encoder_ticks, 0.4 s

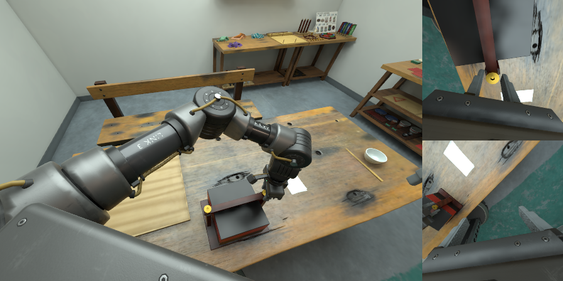R joints -25 132 19 114 -62 29 138, 433 -462 1209, 0 0 -100, 0 -100 0, 110. L joints 87 -20 -109 75 -71 2 105, 433 -116 954, 0 0 -100, 99 17 0, 37. Torso joints 855. Base. Head 16 48. Camera 126 21 1549, 64 18 -74, 27 -96 0
1763,3553,2266,3341,1342,2379,3614,110,3040,1825,802,2902,1235,2070,3247,37,855,0,0,2048,2229,2593

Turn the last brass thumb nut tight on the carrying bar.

1763,3553,2266,3341,1342,2379,3613,110,3036,1826,806,2900,1230,2066,3268,37,855,0,0,2048,2229,2593
